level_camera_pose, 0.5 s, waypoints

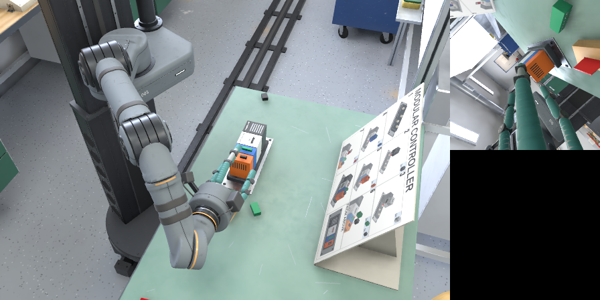R 9 821 708, 35 19 92, -4 98 -18, 76. Camera 934, -2 74 68, 100 3 0
R502705427535519592496598482076

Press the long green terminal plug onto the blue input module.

R506702421528563573503575434039
